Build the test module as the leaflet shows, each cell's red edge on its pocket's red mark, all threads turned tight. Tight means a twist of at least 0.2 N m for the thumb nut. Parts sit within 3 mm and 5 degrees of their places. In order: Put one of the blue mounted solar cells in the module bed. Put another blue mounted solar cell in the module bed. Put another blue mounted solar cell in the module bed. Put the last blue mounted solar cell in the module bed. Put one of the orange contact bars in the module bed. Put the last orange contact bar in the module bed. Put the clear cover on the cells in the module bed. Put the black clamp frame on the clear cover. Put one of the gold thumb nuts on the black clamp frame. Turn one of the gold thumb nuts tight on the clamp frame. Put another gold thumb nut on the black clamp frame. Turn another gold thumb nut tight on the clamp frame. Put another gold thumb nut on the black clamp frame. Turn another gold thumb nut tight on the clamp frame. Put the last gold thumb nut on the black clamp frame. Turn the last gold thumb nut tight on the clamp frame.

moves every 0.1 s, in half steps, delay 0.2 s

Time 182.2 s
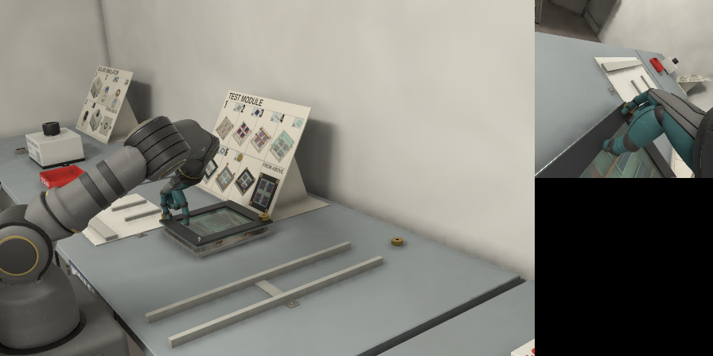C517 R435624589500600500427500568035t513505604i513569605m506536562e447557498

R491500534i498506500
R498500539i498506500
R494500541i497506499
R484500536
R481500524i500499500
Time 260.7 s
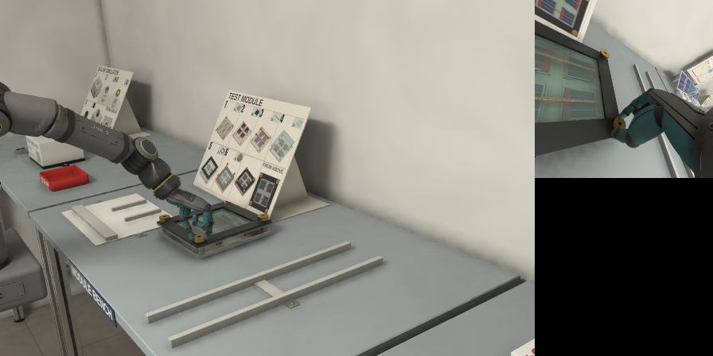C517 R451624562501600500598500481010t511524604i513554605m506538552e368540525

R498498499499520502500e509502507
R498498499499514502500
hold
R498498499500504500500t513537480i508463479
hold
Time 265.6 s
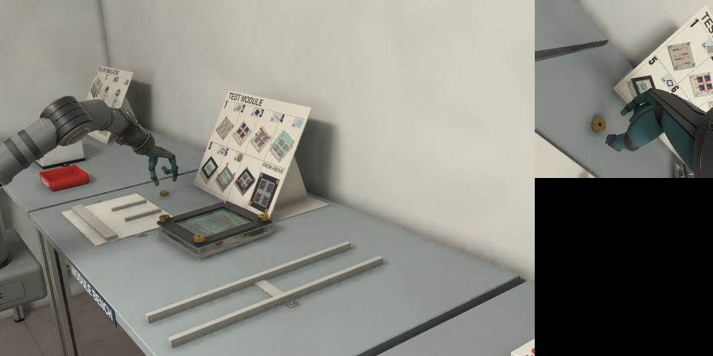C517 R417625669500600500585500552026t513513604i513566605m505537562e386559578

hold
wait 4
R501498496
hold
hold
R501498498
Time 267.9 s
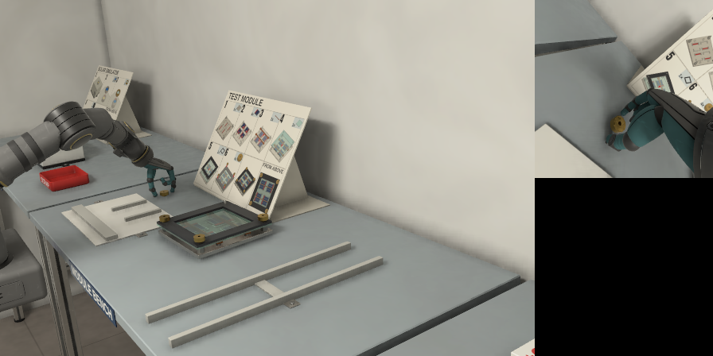C517 R415633672500600500585500553026t513513604i513566605m505537562e386562581

hold
Rt500504500i500496500
Ri500496500
Rt499503500
Rt499503500i499496500
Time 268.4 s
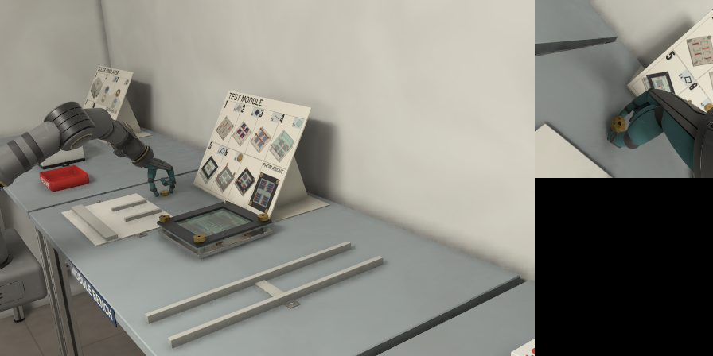C517 R415633672500600500585500553017t513518604i513560605m505537562e386562581

Rt500503500
Rt500503500i500496500
Rt500499500i500499500
Rt501503499i501496499m500500499
Rt501507499i501492498m500500497
hold
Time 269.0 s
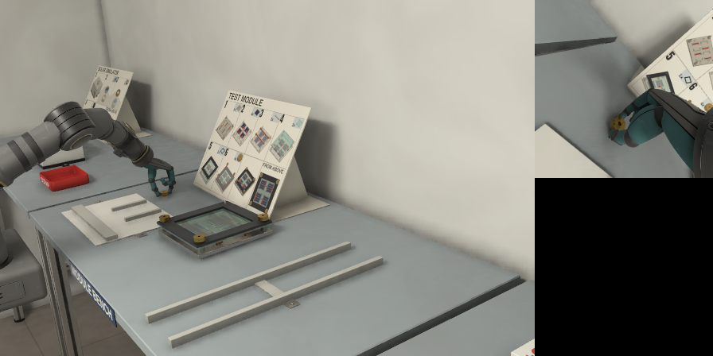C517 R415633672500600500585500553013t512520604i513557605m505537562e386562581

Rt500508498m500500497
Rt500508498i501493498m500500497
hold
Rm500500497
hold
R501496498
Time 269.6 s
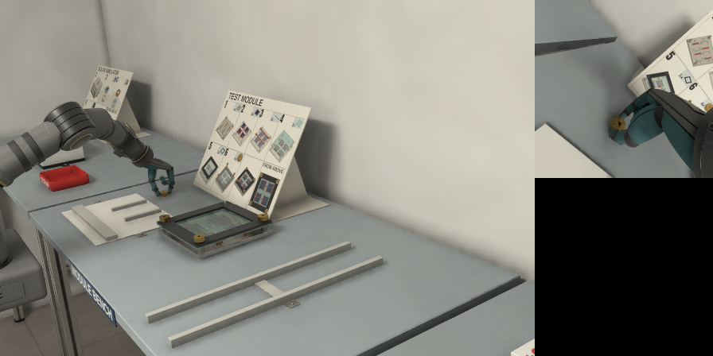C517 R415633672500600500585500553011t513522604i513555605m505537558e386562581

R501478498m500500498
R504456495e500486487
R518434481501498498500e503476470
R535424462501494498500m500501498
R564436431500490500500
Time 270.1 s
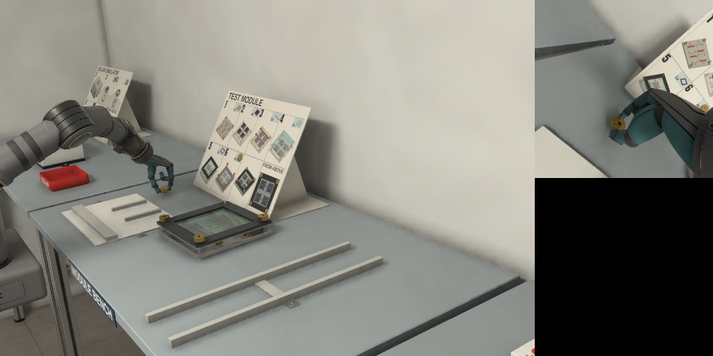C517 R415629671500600500585500553011t513522604i513555605m505537554e385561580

R587456405500486500500
R602474389499484502500e523492399
R607484383500482500500e523504399
R610486383500482500500e521516402
R611488381500482500500e519524408
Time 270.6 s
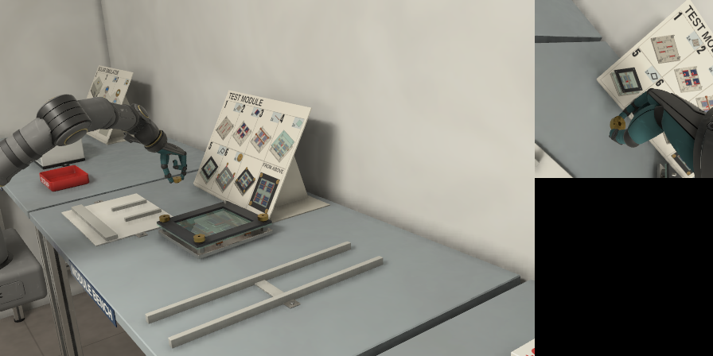C517 R429619656500600500580500559012t513522604i513555605m505538552e388556566

R611488381500482500500e515532416
R608488382500484500500e515540426
R602490389500484500500
R589494402500486500500
R566510429500490500500
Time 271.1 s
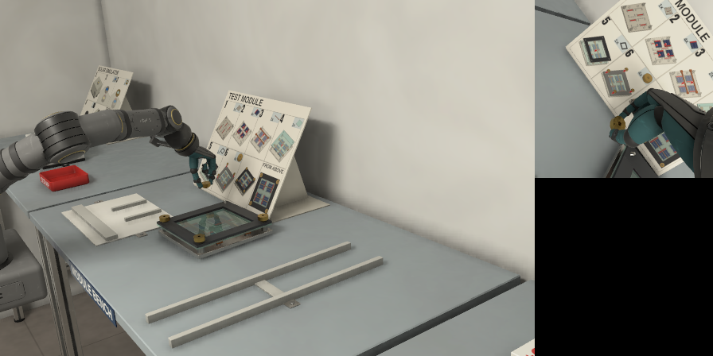C517 R449617635500600500573500568012t513522604i513555605m505538552e392561548

R539524457500494500500
R518524481
hold
hold
hold
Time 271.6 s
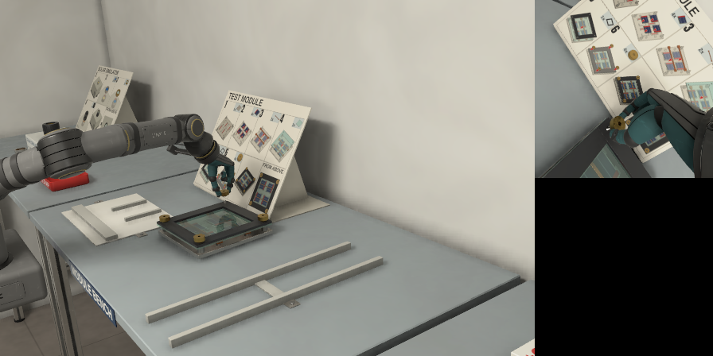C517 R462620621500600500569500573012t513522604i513555605m505538552e394568542

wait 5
R499500502
hold
hold
hold
hold
R498500499t502508498
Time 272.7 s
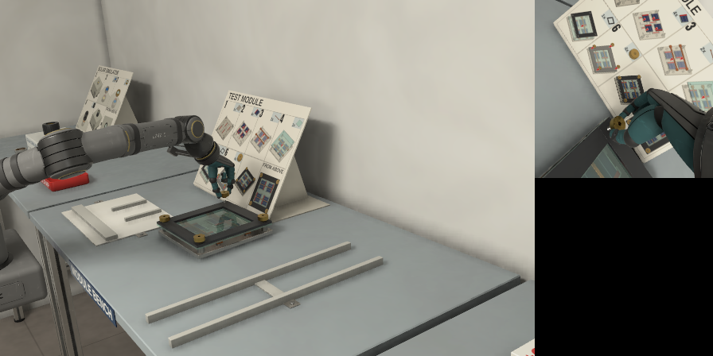C517 R462620621500600500569500573012t513522604i513555605m505538552e394568542

R497504500
R497510500
R499512502
R500514500
R500512500
R500510500
